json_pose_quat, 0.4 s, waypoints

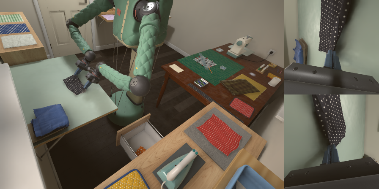R 558 -61 828, 70 1 -71, 71 1 70, 2. L 555 137 827, 70 1 -71, -71 -1 -70, 2. Base. Camera 837 1038 1663, -53 -50 -69, -78 61 16
{"right": {"position": [0.558, -0.061, 0.828], "rotation": [0.267, 0.651, 0.658, 0.268], "gripper": 0.002}, "left": {"position": [0.555, 0.137, 0.827], "rotation": [0.269, -0.658, 0.651, -0.267], "gripper": 0.002}, "base": [0.000, 0.000, 0.000]}

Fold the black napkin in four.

{"right": {"position": [0.551, -0.061, 0.823], "rotation": [0.275, 0.648, 0.655, 0.275], "gripper": 0.003}, "left": {"position": [0.548, 0.137, 0.824], "rotation": [0.275, -0.655, 0.649, -0.271], "gripper": 0.003}}
